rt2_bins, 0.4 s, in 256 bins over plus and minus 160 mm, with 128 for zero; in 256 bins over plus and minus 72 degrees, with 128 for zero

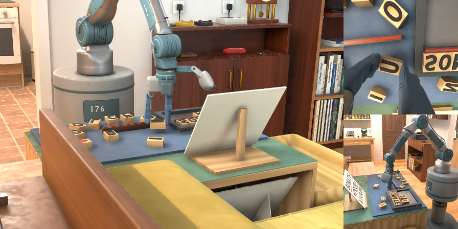R 568 133 50, 0 0 -100, 22 98 0, 49. Base. Camera 2029 -358 515, -91 32 -28, 33 94 2

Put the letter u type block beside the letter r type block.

0 109 144 159 129 128 163 139 128 128 128
